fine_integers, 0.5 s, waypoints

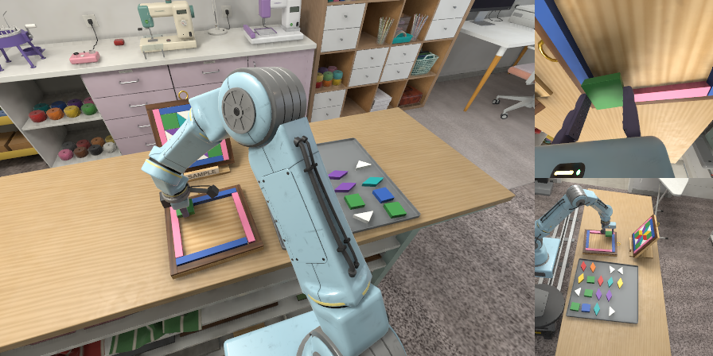R 511 256 926, 9 -1 -100, -100 -4 -9, 48. Base. Head -17 45. Camera 18 161 1506, 68 -21 -71, -29 -96 0
51120,25607,92648,-22259,21332,-1038,4803,0,0,0,-2975,7837

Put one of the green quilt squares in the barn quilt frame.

51235,25542,91078,-22270,21326,-917,3839,0,36,0,-2978,7838
